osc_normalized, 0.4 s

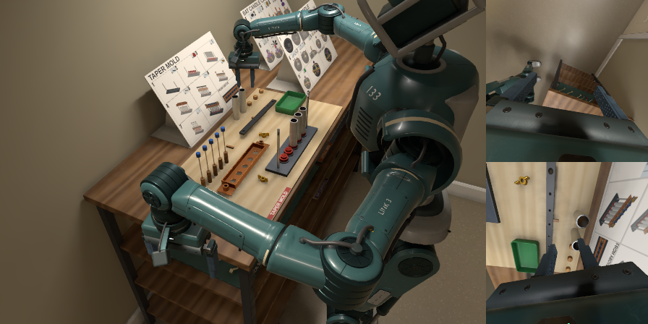R 540 -431 1008, -1 1 -100, 100 9 -1, 41. L 451 449 1108, 0 0 -100, 100 -8 0, 110. Base. Camera 202 853 1742, 21 -73 -65, -97 -23 -5

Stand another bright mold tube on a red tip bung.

[0.113, -0.098, -0.022, 0.000, 0.000, 0.000, 0.26, 0.000, 0.000, 0.000, 0.000, 0.000, 0.000, -1.00, 0.000, 0.000, 0.000]
